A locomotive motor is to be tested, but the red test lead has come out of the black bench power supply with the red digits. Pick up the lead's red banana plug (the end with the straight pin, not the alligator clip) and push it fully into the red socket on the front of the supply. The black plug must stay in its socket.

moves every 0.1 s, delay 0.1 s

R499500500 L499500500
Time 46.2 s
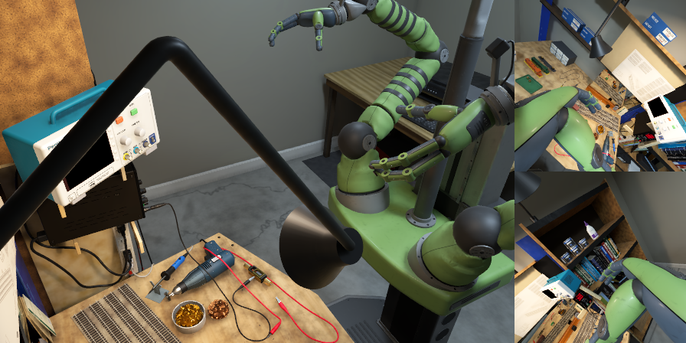C535 R528594534455541421414502551118t515472641i523610644m506610644e648625598 L558594409431546556544465583118t515527641i523390644m506390644e694606399

Ri499500500m500498500
Ri497500500m499475497
Ri495500500m498441479
Ri493500500m500431451
Rm502451448
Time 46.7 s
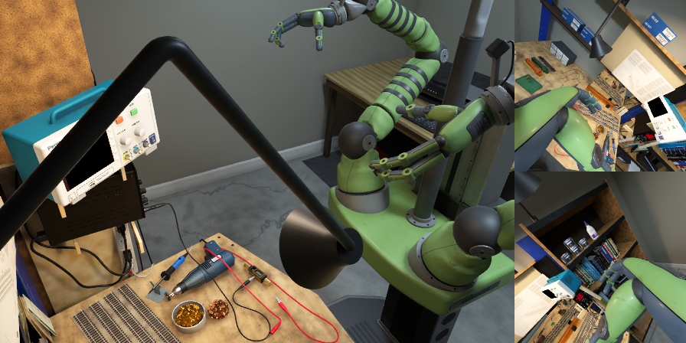C535 R528594534454541421414502551095t515472641i518610644m504553623e648625598 L559594409431546556544465583118t515527641i523390644m506390644e694606399

Rm502480460
hold
Rm500499492
hold
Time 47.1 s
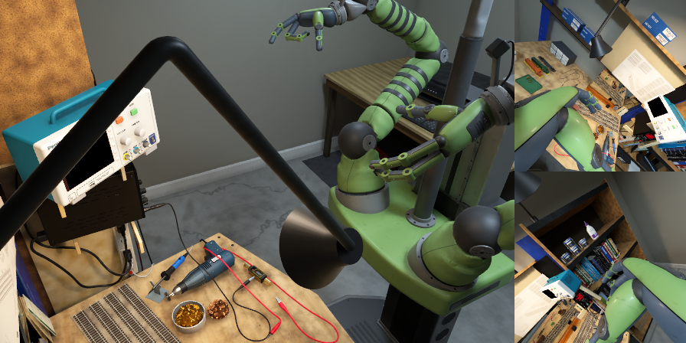C535 R528594534454541421414502551085t515472641i515610644m506533583e648625598 L559594409431546556544465583118t515527641i523390644m506390644e694606399

Lt508495502i500496499m500499500
Lt539471504i501482494m500490500
Lt569432490i502470487m499465495
Lt565397465i503456473m499457490
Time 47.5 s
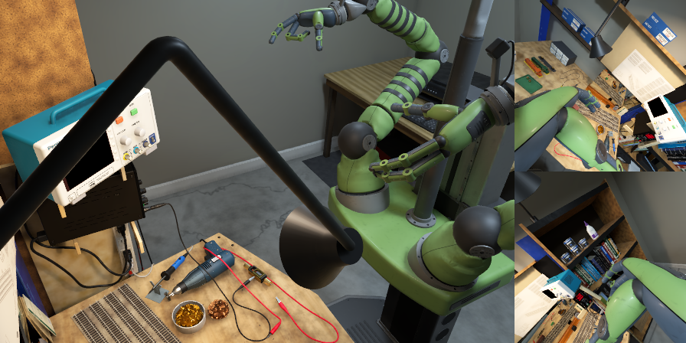C535 R528594534454541421414502551085t515472641i515610644m506533581e648625598 L559594409431546556544465583112t555501644i524373638m506376644e694606399

Lt520385445m498452478
Lt481413453i502482484m499473484
Lt471454474i501493492m499486488
Lt481484492m500494493
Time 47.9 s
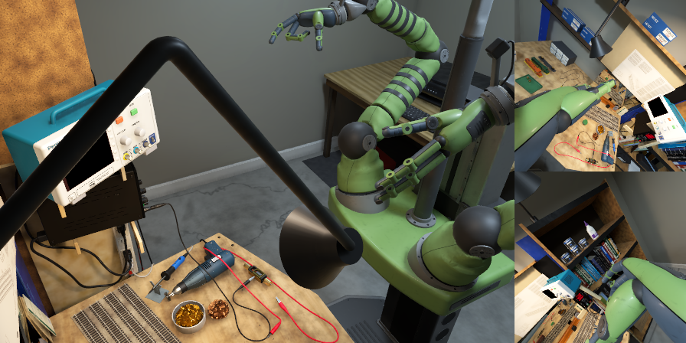C535 R528594534454541421414502551085t515472641i515610644m506533581e648625598 L559594409431546556544465583033t572383587i527340615m504331624e694606399

Rt500501500i500499500 Lt491495498
R497501498500500499500t500506502i500494500 L498501500
R493502496499499498500t500511502i500488500 L496502501499501500500
R486505491498498495500t500511504i500488500 L493504503497502501500
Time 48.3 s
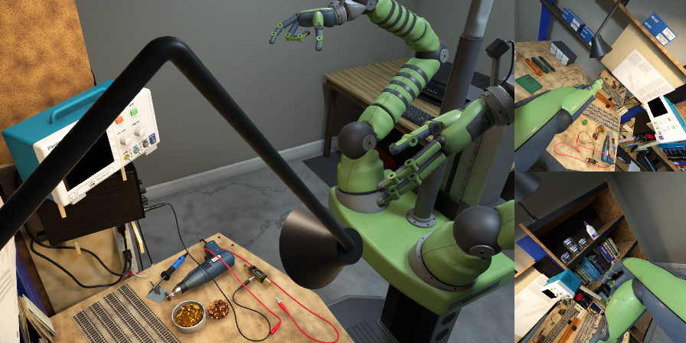C535 R527594533455541421414503550076t515478643i515604644m506533581e648624598 L558594409431546556544466583032t563379585i527338612m504326619e694606399

R479509486497496493500t500512501i500488500 L490507505495503502500
R471514478496494489500t500510500i500488500 L486511507494504503500
R465519470496493486500t500506498i500488500 L482514508492505503500
R461523464496493484500t500505499i500488500 L478518510490507503500
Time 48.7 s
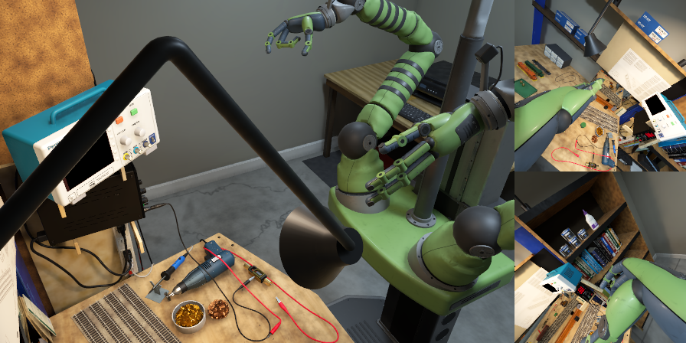C535 R519599526466542416412516544055t515491644i515588644m506533581e638615600 L554598412432548556549473583031t563378585i527338612m504326619e693605399

R461526459497494484500t500506501i500488500e450460497 L475520511489508504500
R465528456498494485500i500488500e448461494 L474521512488508505500
R469530453499494485500t500508499i500488500e448463489 L475521513488508505500
R473531452500495485500t500506500i500488500e450465484 L475521513488508505500
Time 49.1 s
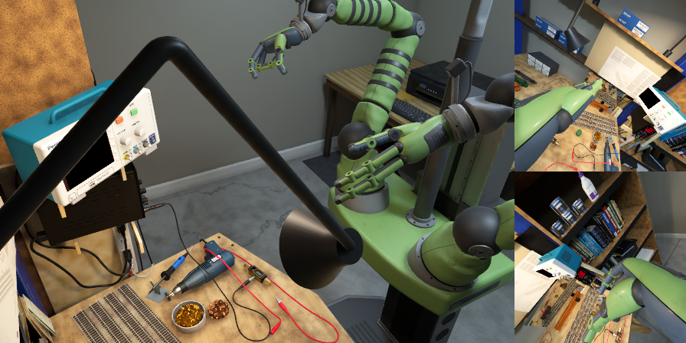C535 R507609510481545413414535536042t515497645i515573644m506533581e619600598 L545605416435552555559488580031t563378585i527338612m504326619e689602398

R477533451501496486500t500509501i500488500e451468480 L475521513488508505500
R482534451502497487500t500512502i500488500e452471478 L475520513488508505500
R486536450504497488500t499512501i500495500 L475521514488508505500
R489538451505497488500t499512501i500495500 L476520513489507504500
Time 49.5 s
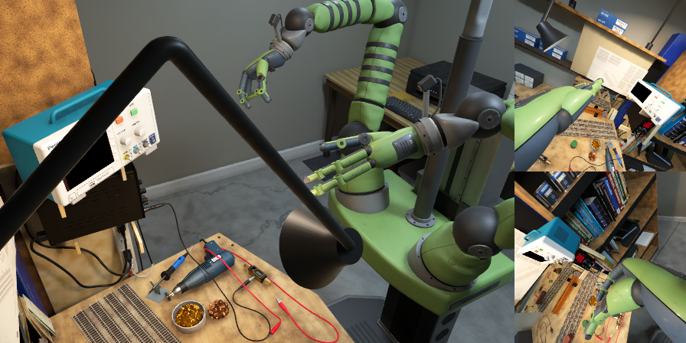C535 R500621492494549413419548533025t516507646i515560644m506534581e601589590 L536613421437557553567504574031t563378585i527338612m504326619e683598398

R492539451506498489500t499512501 L478519512489507504500
R496539452506498490500t499512501 L481516510490506504500
R500540452506499491500t499512500 L485513509492505503500
R503541453507499492500t499501500i500496499m500499499 L489509506495504502500
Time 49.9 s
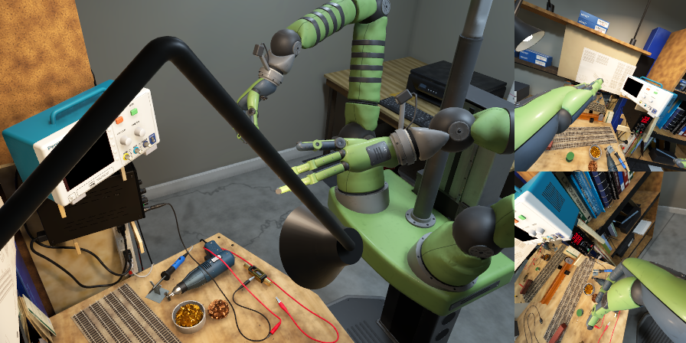C535 R498636474503556417425556535012t516519647i515558644m506535581e584582579 L529620425439561551572517567031t563378585i527338612m504326619e677594400

R505543455508499493500t499499500i500499500m500499500 L493507505497503502500
R508543456509499495500t499504500 L496503502
R510545458510500496500t499504499 L499501501499500501500
R513545459510500497500
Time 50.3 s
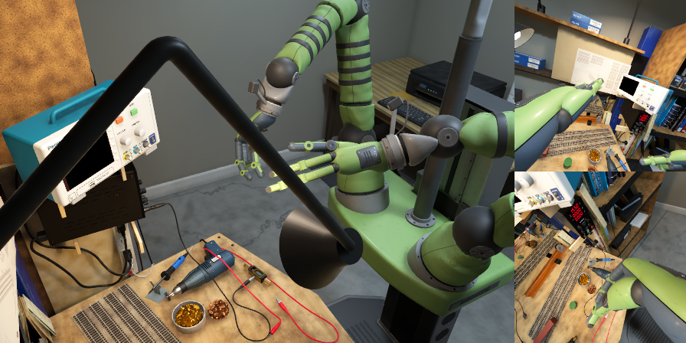C535 R501653458509565424429558541010t516521647i515557644m506534581e565580569 L527622426439561551574520565031t563378585i527338612m504326619e675592401

R514547461511501497500t499504500
R516548464511501499500i500497498m501499499
R517549466512501500500t499502500i499500500m500499501
R519549468512501502500t499501499i500501500
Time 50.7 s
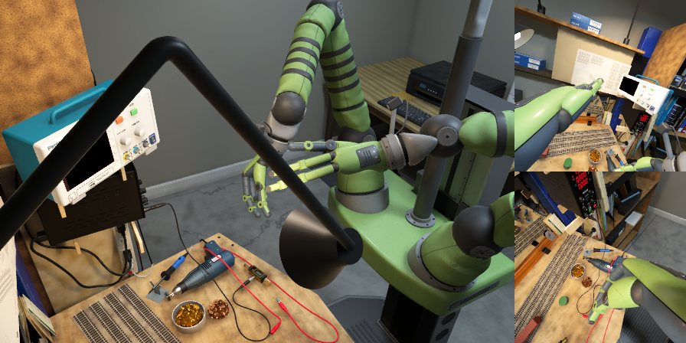C535 R506671445510575434431553550006t517524647i515555643m506534581e545583554 L527622426439561550573520565031t563378585i527338612m504326619e675592402

R519550471512501504500
R520551473512501506500
R520552476513502508500
R520551478513502511500t499499499
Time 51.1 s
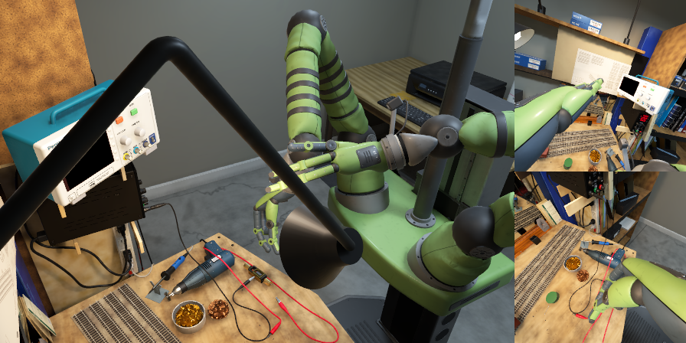C535 R512691435504585447429540558005t517526647i516557644m506534581e534588533 L527622425439561550573520565031t563378585i527338612m504326619e675592402

R518550481512501513500
R515542486510500512500e515511436
R511530491507500510500m500500501e537499447
R508519495505500508500e552492457
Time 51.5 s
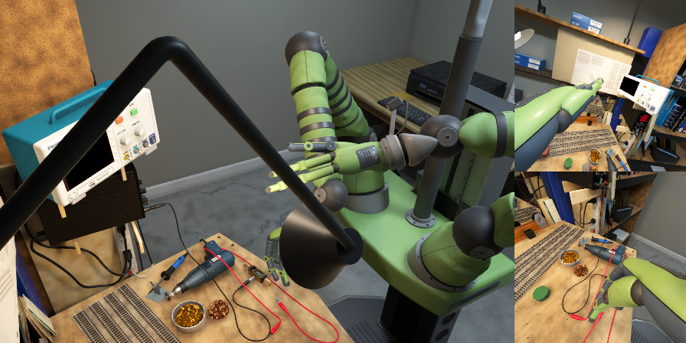C535 R517708429491591459425521563004t517527646i516557644m506534581e537592510 L527622425439561550573520565031t563378585i527338612m504326619e675592402

R505514497504501508500e555493463
R504514497504501507500e553498465
R504515496504500508500e558502462
R505518496504500509500e566508459
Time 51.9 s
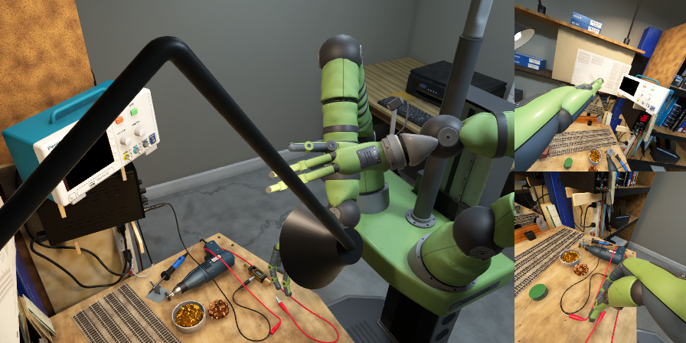C535 R518713428483592464424511564004t517527646i516558644m506535582e557591496 L527622425439561550573520565031t563378585i527338612m504326619e675592401

R504515497504500510500e562511462
R503510498503500508500e547511473
R501504499501500505500e527507485
R500502501
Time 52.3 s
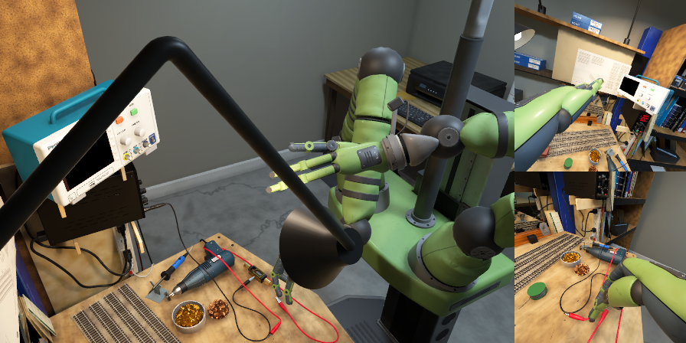C535 R519718426474591468423501564004t517527646i516558644m506535582e575595485 L527622425439561550574520565031t563378585i527338612m504326619e675592402

R500500501500500501500
L500500502
Rt499498498
hold
